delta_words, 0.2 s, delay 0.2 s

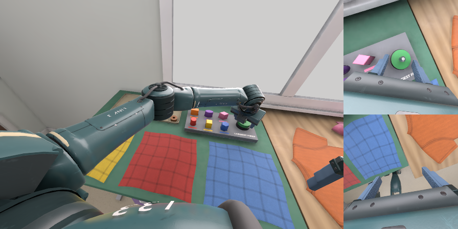R 356 289 83, 0 100 0, 91 0 -41, 110. L 332 411 422, 37 87 34, 67 1 -74, 62. Base. Head 24 41. Camera 1254, 0 66 75, 100 0 0

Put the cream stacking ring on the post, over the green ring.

R right 0 L left 53 up 32 near 10 tipaway 0 B500500500
